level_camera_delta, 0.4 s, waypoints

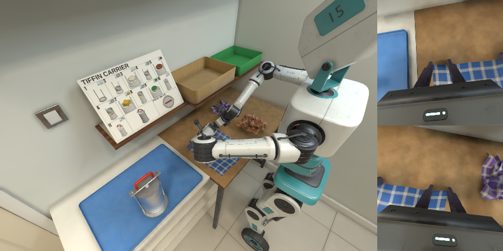R 134 868 893, -37 85 38, 71 0 71, 46. L -20 868 740, -38 85 37, 70 0 71, 47. Base. Camera 900, -3 69 73, 100 5 0

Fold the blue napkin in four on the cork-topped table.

R504515497500500500500 L501515499500501500500 B500500500
